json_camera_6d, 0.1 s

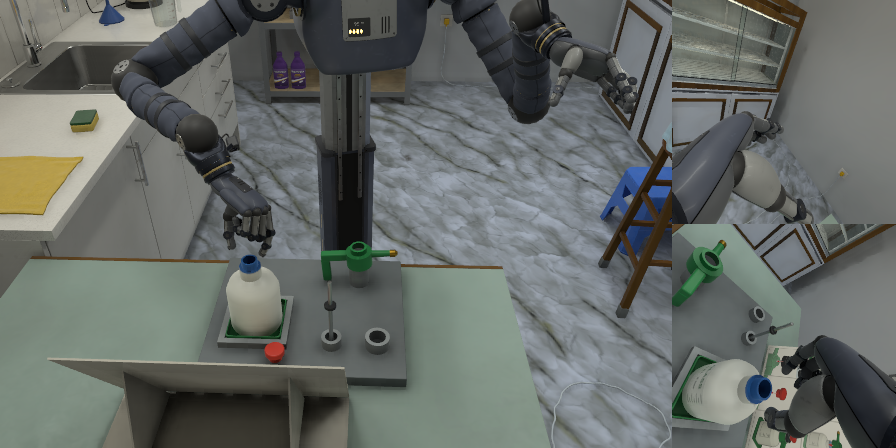R -164 41 1084, -10 95 29, 94 19 -27, 30, tips 15 16 124, 15 78 125, 7 43 74, -10 40 66, -21 39 60. L 427 -208 977, -16 92 -37, -95 -5 30, 96, tips 15 12 123, 21 -106 124, 4 -106 125, -13 -107 122, -28 -104 102. Base. Camera 899, -2 -81 -59
{"right": {"position": [-0.164, 0.041, 1.084], "rotation": [0.316, -0.247, 0.916, 0.943, 0.187, -0.274], "gripper": 0.030, "thumb": [0.015, 0.016, 0.124], "index": [0.015, 0.078, 0.125], "middle": [0.007, 0.043, 0.074], "ring": [-0.010, 0.040, 0.066], "little": [-0.021, 0.039, 0.060]}, "left": {"position": [0.427, -0.208, 0.977], "rotation": [-0.254, -0.396, -0.883, -0.954, -0.047, 0.296], "gripper": 0.096, "thumb": [0.015, 0.012, 0.123], "index": [0.021, -0.106, 0.124], "middle": [0.004, -0.106, 0.125], "ring": [-0.013, -0.107, 0.122], "little": [-0.028, -0.104, 0.102]}, "base": [0.000, 0.000, 0.000]}

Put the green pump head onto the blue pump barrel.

{"right": {"position": [-0.164, 0.041, 1.084], "rotation": [0.316, -0.248, 0.916, 0.943, 0.187, -0.274], "gripper": 0.037, "thumb": [0.015, 0.008, 0.126], "index": [0.017, 0.087, 0.127], "middle": [0.006, 0.044, 0.087], "ring": [-0.010, 0.040, 0.066], "little": [-0.021, 0.039, 0.060]}, "left": {"position": [0.428, -0.208, 0.977], "rotation": [-0.254, -0.396, -0.882, -0.954, -0.047, 0.296], "gripper": 0.096, "thumb": [0.015, 0.012, 0.123], "index": [0.021, -0.106, 0.124], "middle": [0.004, -0.106, 0.125], "ring": [-0.013, -0.107, 0.122], "little": [-0.028, -0.104, 0.102]}, "base": [0.000, 0.000, 0.000]}
